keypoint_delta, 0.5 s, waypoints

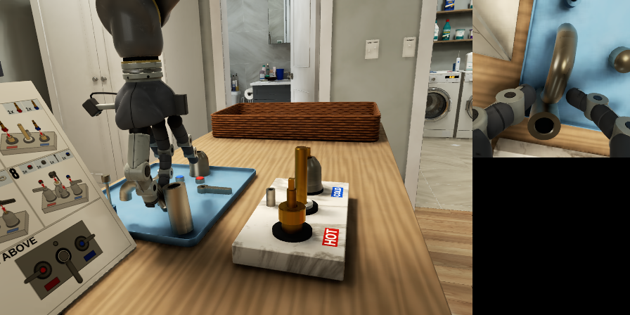R -144 195 523, 0 100 0, 14 0 99, 33, tips 0 -29 176, 30 124 157, 0 27 178, -30 125 157. Base. Camera 1117, -1 28 96, 100 5 0

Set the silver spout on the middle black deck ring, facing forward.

R501507499497499497499499506t500500500i500500500m500500500r500500499 B500500500
